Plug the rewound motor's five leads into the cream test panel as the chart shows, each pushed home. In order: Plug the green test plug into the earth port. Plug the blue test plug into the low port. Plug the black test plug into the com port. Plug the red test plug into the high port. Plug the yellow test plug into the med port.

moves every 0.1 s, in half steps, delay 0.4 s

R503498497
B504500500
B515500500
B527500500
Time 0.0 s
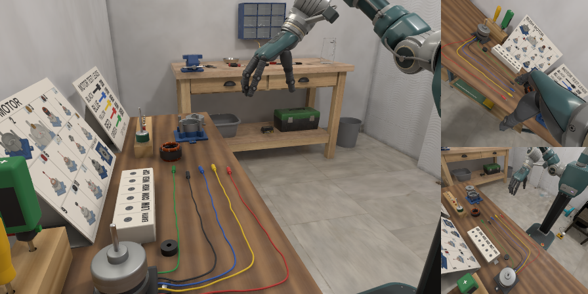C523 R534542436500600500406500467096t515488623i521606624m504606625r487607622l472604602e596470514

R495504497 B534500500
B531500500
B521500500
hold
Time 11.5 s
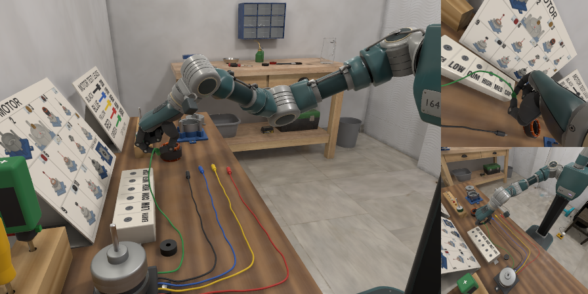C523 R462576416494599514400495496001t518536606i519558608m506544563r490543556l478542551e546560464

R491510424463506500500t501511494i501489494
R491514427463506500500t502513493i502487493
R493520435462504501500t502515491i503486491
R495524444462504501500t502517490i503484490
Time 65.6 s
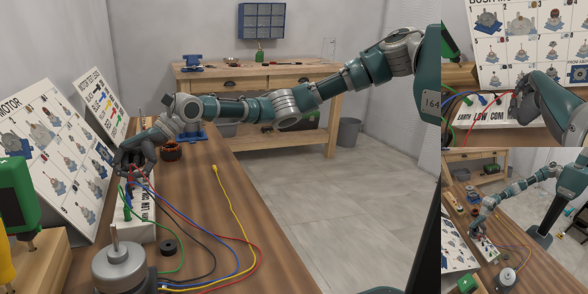C523 R450585400492577437400497509001t518536606i519558608m507545562r490543556l478542551e549564472

R506530498
R506528498
Ri503483490
hold
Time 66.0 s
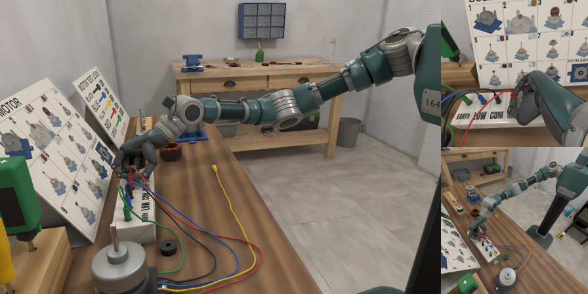C523 R450587400492577436400496509001t520536606i519557607m507545562r490543556l478542551e550564471

hold
hold
Rt501512493i502489495m500500501
Rt500510495i501492496
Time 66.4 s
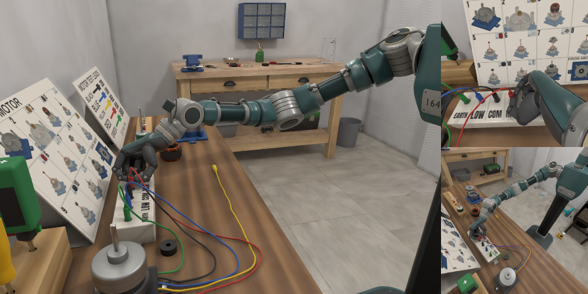C523 R450589401492577436400497509000t520536606i519557606m507545562r490543556l478542551e550565471

R504500492t500508496i501493497m500500502r500499501l500500501
R503496497t499503498i500499499m500499504r500498503l500500502
R503494500t498494502i498507502m500498507r500497507l501497504
R503494497t498489504i497512503m499499509r500499505l500499505
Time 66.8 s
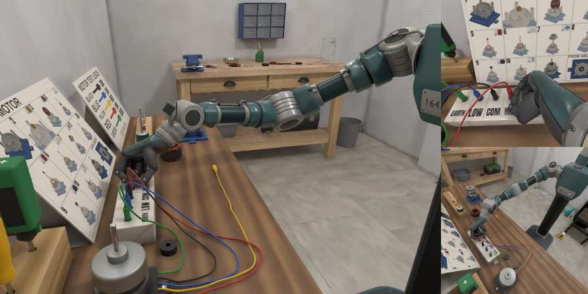C523 R450591401492577437400497509000t519541604i520551604m507545563r490543556l478542551e550566471

R503492497504500499500i498512504r500499503l500499504
R502484493516500497500t500493502i498511503m500500502r500500502l500500502
R499478493529500497500t500498499i499504501m500500502r500500502l500500502
R500476494536500496500t500499499i499500500r500500502
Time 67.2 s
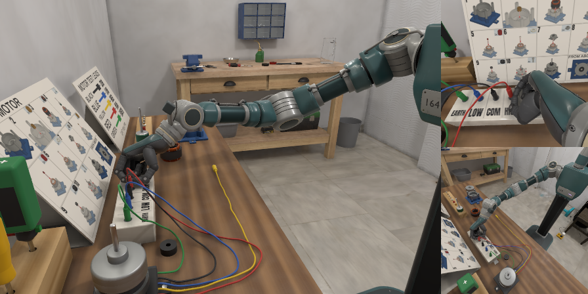C523 R450590401493577437400498509000t518539605i520554605m507543568r490541561l479540554e550565472

R502476496536500496500r500500502l500500502
R502478493535500495500i500498500r500500502
R500482494535500495500
R500486494535500495500
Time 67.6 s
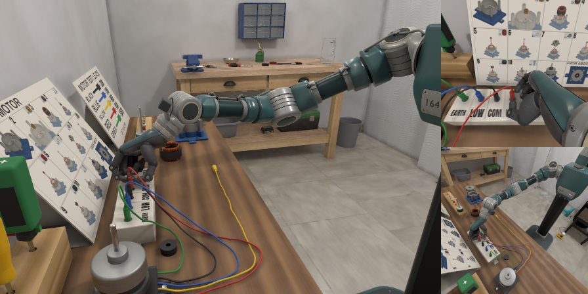C523 R450588401494586449400498509009t518530607i517566608m506543573r490541564l478540557e548562469

R500490494533500496500l501499501
R502494493529500497500
R503496497522500498500
hold
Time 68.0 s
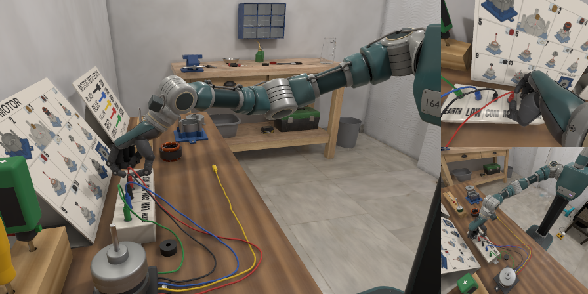C523 R450584401497596473400500509009t517530607i517564608m506543574r490541566l478540559e543554463

R503498500503500500500
R503500497
hold
Rt500504500i501495500
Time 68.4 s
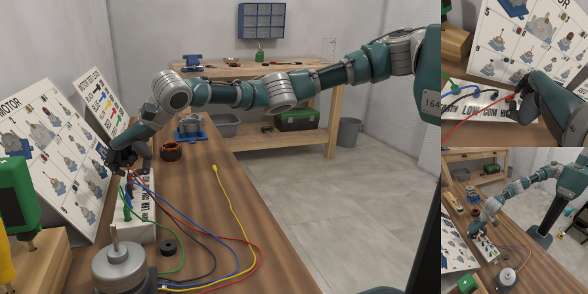C523 R450583401499600491400500509009t517530607i517564608m506543574r490541566l479539560e540549455

R497498497t500505500i501494500
R496498495
R499498496i500494499
Rt500497500i500494500
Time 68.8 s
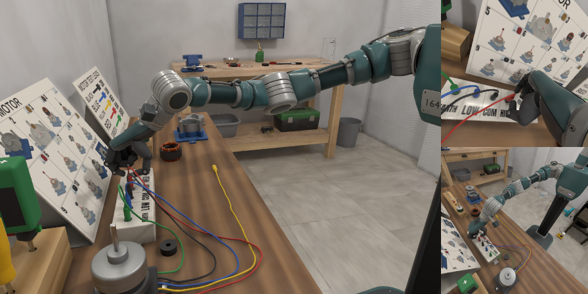C523 R450584401499600491400500509008t517530607i518564608m506543574r490541566l479539560e540548455

hold
Rt500500499i500499499
Rt501510495i502492494m500500498r500500498l500501498
Rt502518491i503486490m500500497r500500497l500500497
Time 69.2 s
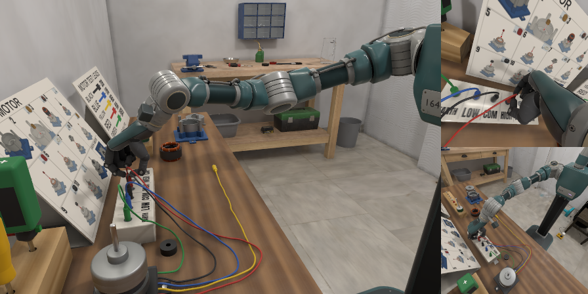C523 R449584400500600491400500509000t517534607i518557608m506543574r490541566l479539560e540548453

R503502500t502514493i503488492m500500497
R503506500t502514493i502487492m500500497r500500497l501500497
R506512500t502515492m500500497r500500497
R506518500i503486491m500500497l501501498
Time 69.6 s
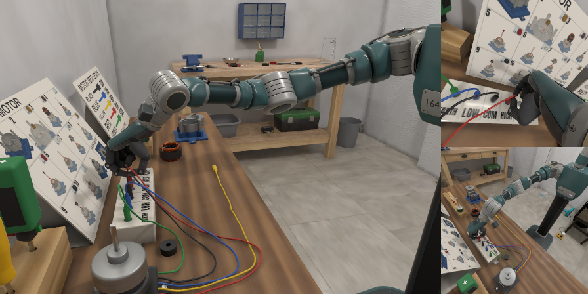C523 R449584400499600491400500509000t518535605i519553607m506543573r490541565l479539559e540548453

R506526500t502516491i503485490m500500497r500500497l500501498
R506532500
R507534502t502517491i503484490m500500497r500501498l500501498
R507534502
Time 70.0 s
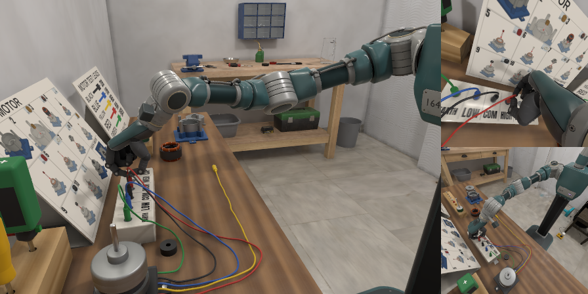C523 R449583400499600491400500509000t518536606i519553607m506543569r490540561l479539555e540548453

Rt502518490i503483489m500501498r499501498l500501498
R506532500
Rt503519489i504482488m500501498r499501498
hold
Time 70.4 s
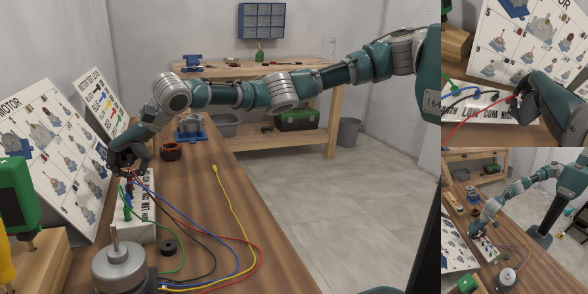C523 R449584400498599490400499509000t518535605i519553607m506543566r491541559l479541553e540548453

R504520499t502519490i503483489
R504510499t502512494i502491494m500500502r500500502l500500501
R504502499t501501499i500503499m500499507r500499504l501498506
R504500499t500495502i498510501m500499506r500498508l501498507
R506498500503500500500t500493503i498511501m500500508
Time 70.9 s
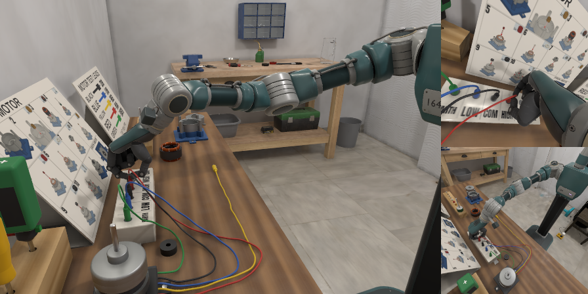C523 R449585401498600490400499509000t517535605i519553607m506544563r490542557l478541551e541549453

R505490503506500500500t500492504m500500505r500499504l500499503
R508480506508498501500t500497500m500499503r500500502
R512470514514494501500t500500499m500500502l500500501
R521468525520492502500i500499500e495484522
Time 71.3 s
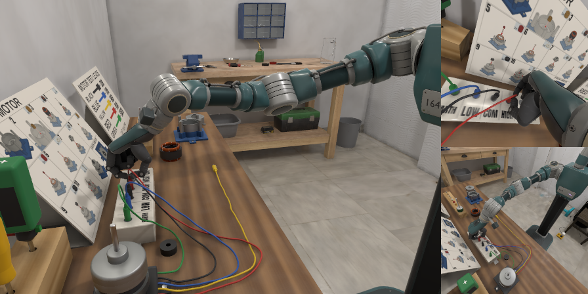C523 R449585401500600491400500509000t517535605i519556606m506543569r490541561l479540556e540549453

R534466537525492502500t500501499r500500501
R548468548531490503500
R561478554533488501500
R570490559533488501500
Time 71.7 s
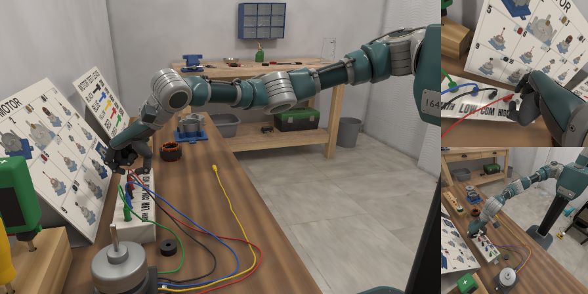C523 R450582403499600498400499507010t517529607i518565608m506543574r490540565l479539559e540547455

R577500564533490501500
R580510564531490500500
R581518562531488500500e526506572
R583524561534488500500e528500571
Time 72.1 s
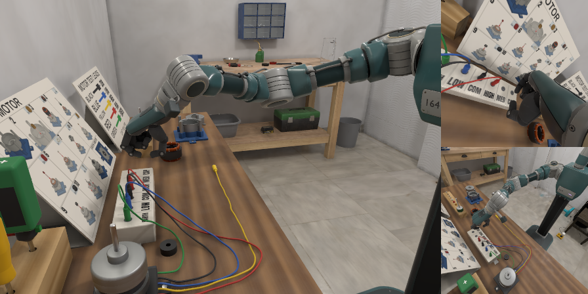C523 R459576413496598519400496499009t517530606i518564608m506543574r490540566l479539560e541547466

R580530558534490500500
R573534553533490501500
R564540545531490500500
R555542537531490500500
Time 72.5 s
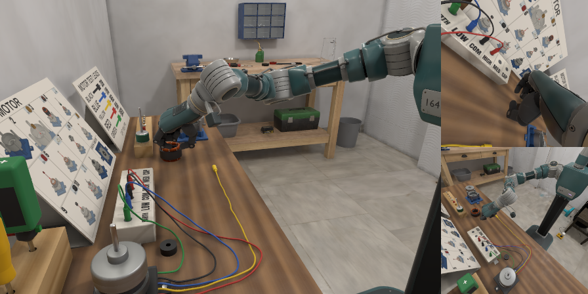C523 R475577428491591540401495490009t517530606i518564608m506543574r490540566l479539560e546549483

R542540525530490501500
R528534515525492502500
R516528507520494502500
R507518502513496500500
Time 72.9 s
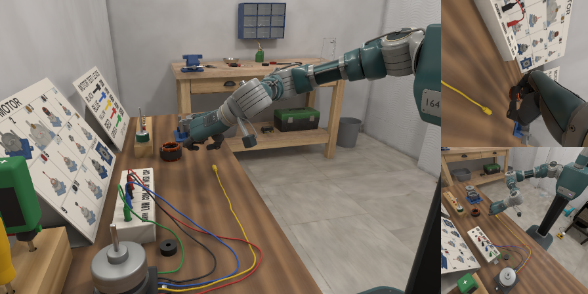C523 R490584441485579560402496481009t517530606i518564608m506543574r490540566l479539560e552550495

R504508499507498499500
hold
hold
hold
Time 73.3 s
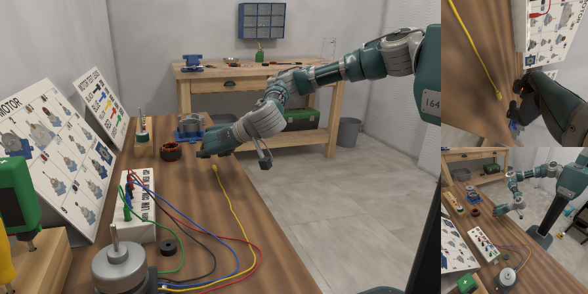C523 R496591446480566572403499475009t517530606i518564608m506543574r490540566l479539560e554553497

hold
hold
R500498500
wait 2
R503502500
R503506500
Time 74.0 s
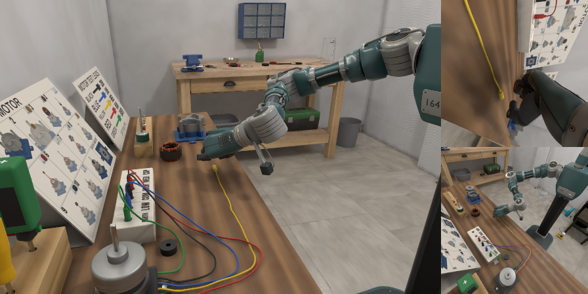C523 R496592446480564574404500474009t517530606i518564608m506543574r490540566l479539560e554553496

R501516502500502500500
R502526499
R502532499500502500500
R503532500e500508494
R503526500500502500500
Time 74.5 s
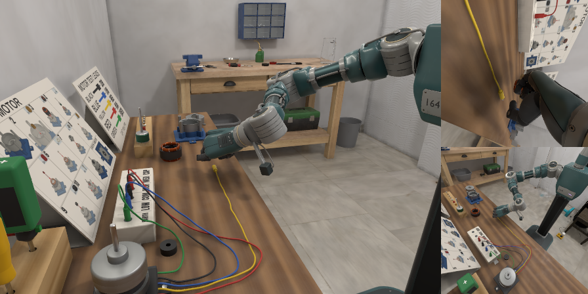C523 R496593446480564574403500474009t517530606i518564608m506543574r490540566l479539560e554553496

R502518499
hold
R504504499
R504504499500500500500
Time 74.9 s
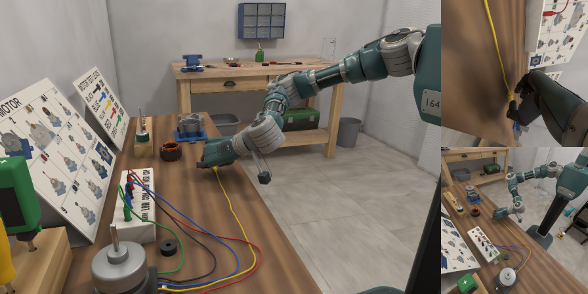C523 R496600447481564574403500476009t517530606i518564608m506543574r490540566l479539560e555555495

hold
Rt500502500i500498500
Rt501504500i501496500
R503506497
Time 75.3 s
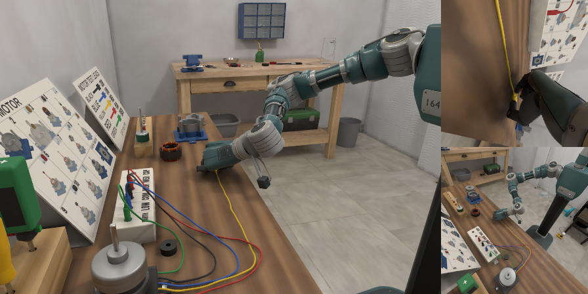C523 R496602447481564574403499476009t517530606i518564607m506543574r490540566l479539560e555556495

Rt501504500i501495500
Ri500495500
hold
Rt500502500i501495500
Rt500502500i501494500
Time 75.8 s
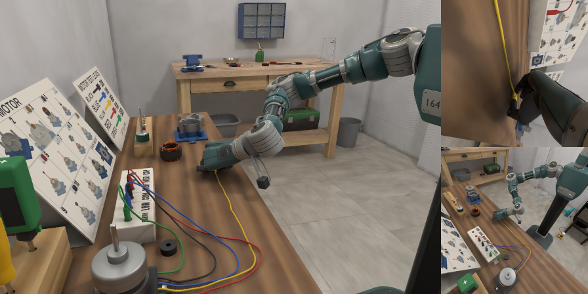C523 R496602446481564574403499476005t517533606i518562608m506543574r490540566l479539560e555556494

R507506502
R507498502497500497500t501501498i501496497m500500499
R507488505493502498500t501509494i502489493m500500497r500500497l500500498
R502468506484502500500t502516490i503484489l501500497
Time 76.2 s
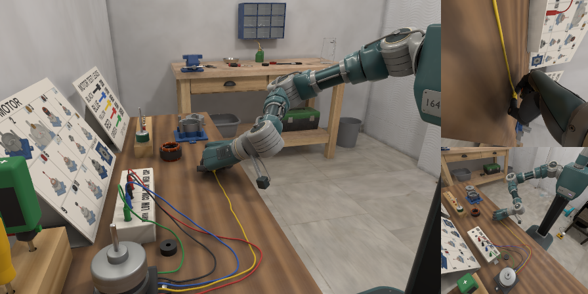C523 R495602446481564574403499476001t517535606i518560608m506543574r490540566l479539560e555556494

R497448503476504499500t502514492i503488492m500500497r500500497
R487436497469506497500t501509495i502492495m500500497r500500497l501501497
R478434492463506497500t501507496i501493496m500500497r500500497
R468438487462506498500m500500497r500500497l500500498
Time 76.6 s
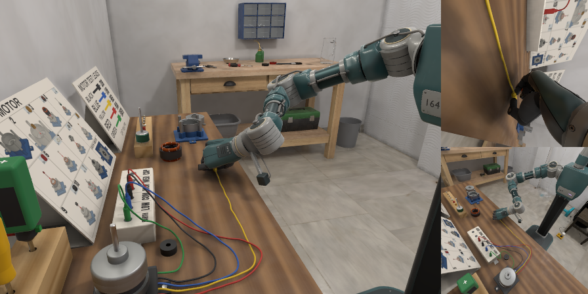C523 R496600447482567572403499477001t518535606i518558607m507543572r490540565l478539559e555556496

R462444482462508498500m500500497r500501497l500500498e494476505
R455450475462508498500
R452454470462506498500t500509495i501492496m500500497r500501497l500501498
R448464466462506498500
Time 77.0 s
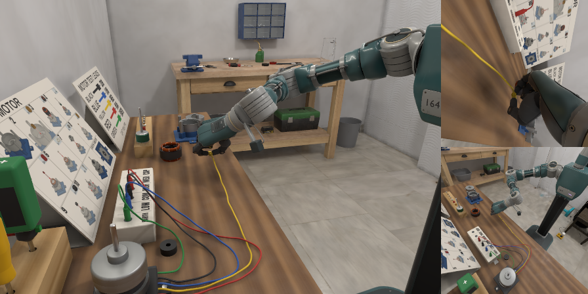C523 R492588446486583554402496481000t518535606i519558607m507544569r490540561l479540555e556551501

R444470464462506498500
R441476461463506500500m500501498r500501499l500501498
R441480461463508500500t501511494i502490495
R441488461463508500500t501513493i502488494r500501499
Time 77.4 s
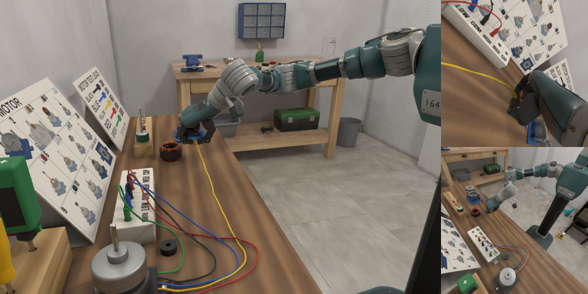C523 R482578439491595529401494488000t518535606i518558607m507544565r490541558l478540553e554547500

R443494459462506501500t502515491i503486492r500501499
R444500458460506499500t502517490i503485491
R447504458462508498500t502519488i504483489
R452510462463508500500t502520487r499501500e489510465
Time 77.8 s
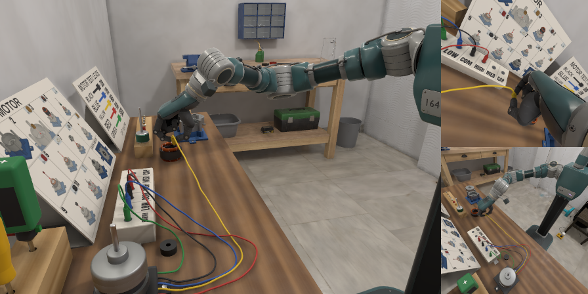C523 R469574430494600502400494494001t518535606i518558608m507545563r490542557l478541551e550548493

R456516464462506501500t502520487i504482488
R463522468462506501500
R470526473463508500500
R479526478467508499500
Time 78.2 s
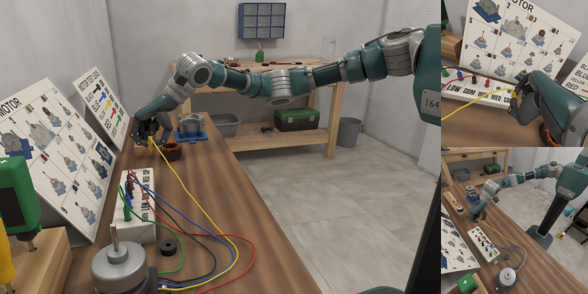C523 R457574420496596474400496501001t518535606i518558608m507545563r490542556l478542551e547550484

R489526483472506500500
R495520488477504501500t502519488i504483489
R500514494484504500500t502514491i503487492m500501499r500501499l500501500
R502506496t501510494i502491495
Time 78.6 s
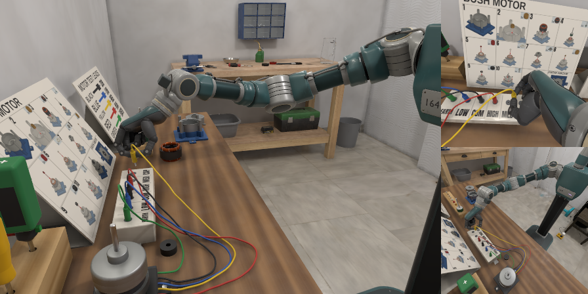C523 R448579412495586448400498506001t518536606i518558608m507545563r489543556l478542551e546554478

Rr500500499
hold
hold
hold
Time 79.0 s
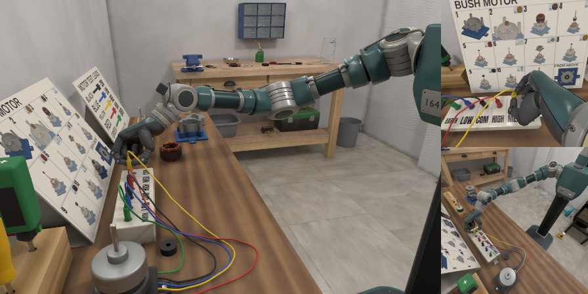C523 R447583410494577437400500509001t518536606i518558608m507545562r490544556l478542550e548559476

R504498499
R506498498
hold
hold
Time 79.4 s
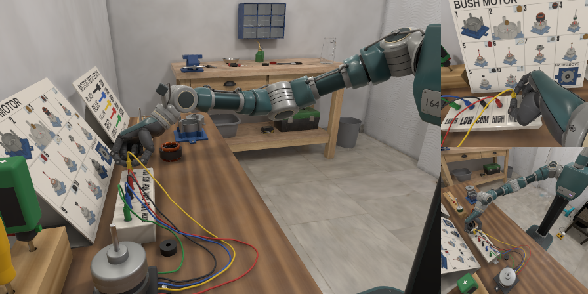C523 R447583410494577437400500509001t518536606i519558608m507546562r490543555l478542550e548559476

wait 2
R504502499498500501500
R506506498498500504500
R507508499
R507508499500500503500
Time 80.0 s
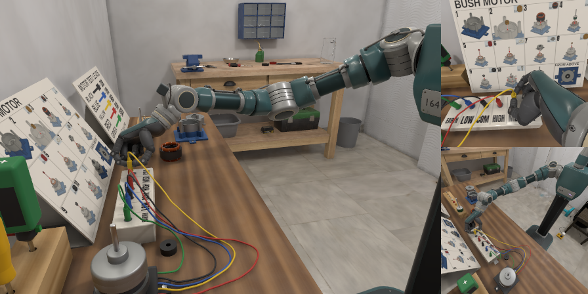C523 R447583409494577437400500509001t518536606i519558608m507546562r490543555l478542550e548559476

R504508499
R503508500
R502504499
R503502497
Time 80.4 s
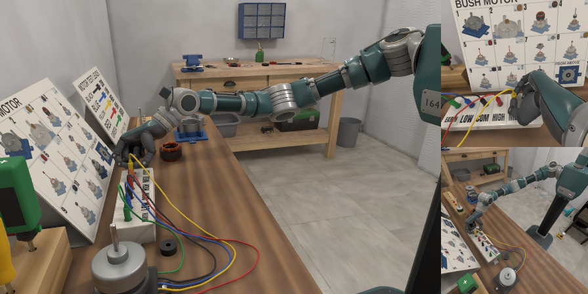C523 R448584409493576436400498509001t518536606i519558608m507546562r490543555l478542550e549560477

R504502499
R504502499
R504504499
Rt501510495l501499500
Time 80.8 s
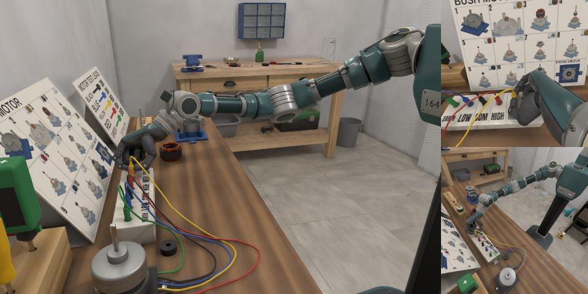C523 R448586409492576436400498509001t518536606i519558608m507546562r490543555l478542550e550561477

R504504499t501512493i501489494
R504506499t502514492i502487493
Rt502516491i503486492
R506506498t502517489i503484490
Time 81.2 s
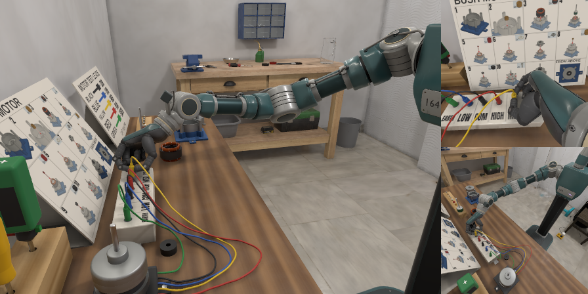C523 R448586410492576436400498509001t518536606i519558608m507546562r490543555l478542550e550562477

R506508498t502519488i504482489
Rt502520487i503481488
R505508496i503481488
hold
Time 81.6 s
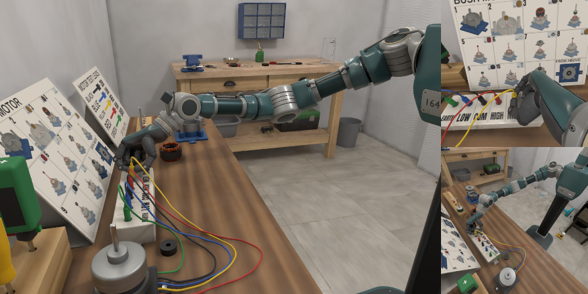C523 R448587410492576436400497509001t518536606i519558608m507546562r490543555l478542550e550562477

hold
R503498497500500500500
hold
hold
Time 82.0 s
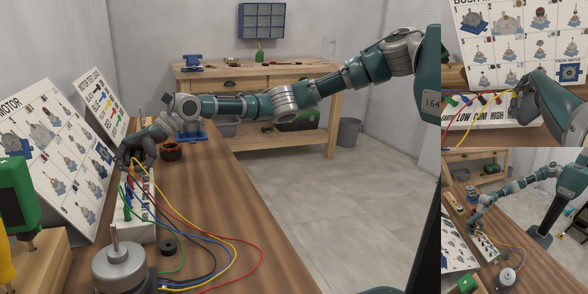C523 R448587410492576436400497509001t518536606i519558608m507546562r490543555l478542550e550562477

hold
hold
hold
hold
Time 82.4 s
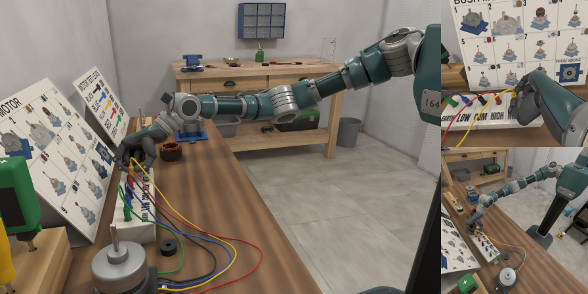C523 R447587410492576436400497510001t518536606i519558608m507546562r490543555l478542550e550562477

R505500496
R505502496
R505506496
R506508498
R506512498502498499500
hold
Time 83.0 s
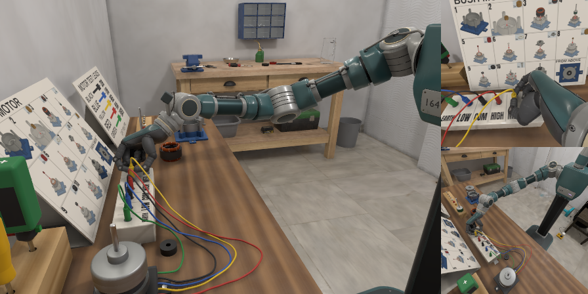C523 R448587410492576436400497510001t518536606i519558608m507546562r490543555l478542550e550562477

R505512496
hold
hold
R506510498
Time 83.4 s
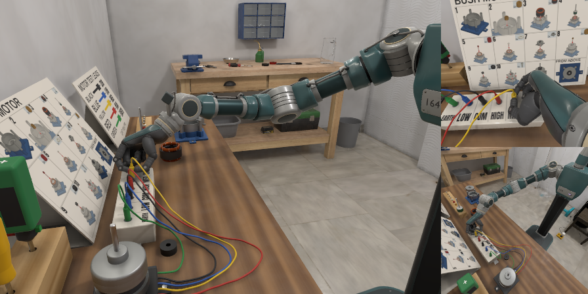C523 R448587410492576436400497509001t518536606i519558608m507546562r490543555l478542550e550562477

R506512498
R506518498
R506522498
R506528498
R506530498
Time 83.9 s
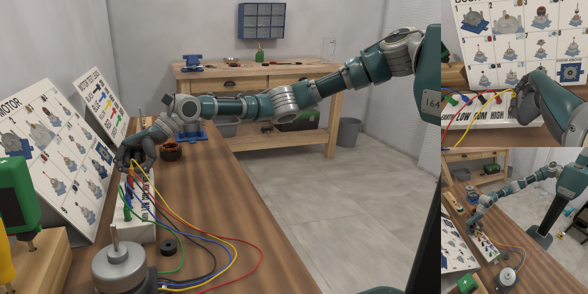C523 R448587409492576436400497509001t518536606i519558608m507546562r490543555l478542550e550562477

R506530498
R506526498
hold
Rt502518489
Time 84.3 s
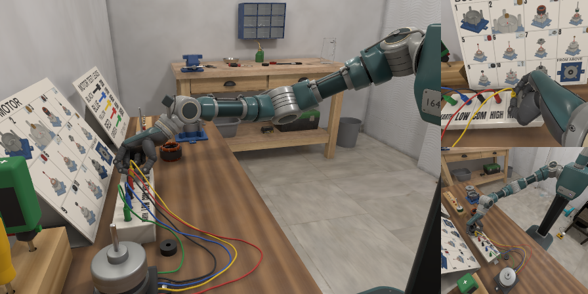C523 R448589409492576435400496509000t519536606i519558608m507546562r490543555l478542550e550563476

hold
hold
R506508498t501510495i502489494
R506502498t499500500i500499500
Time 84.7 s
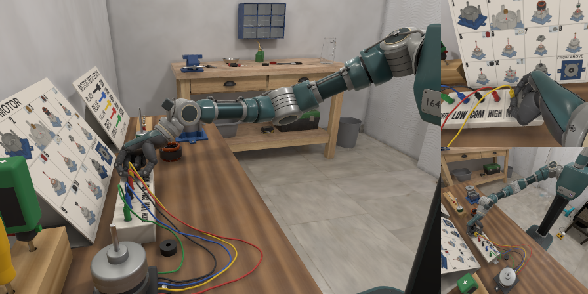C523 R447591410492576436400497509000t518537605i518558609m507546562r490543555l478542550e550563476

R506500498t500499500i500501500
R506500498502500499500t500498500i500502500
R505490496514500498500t500497500i500503500
R503482495527500495500t500496501i499503500
R502474493533500496500t500496501i499505499m500499504r500498504l501498502
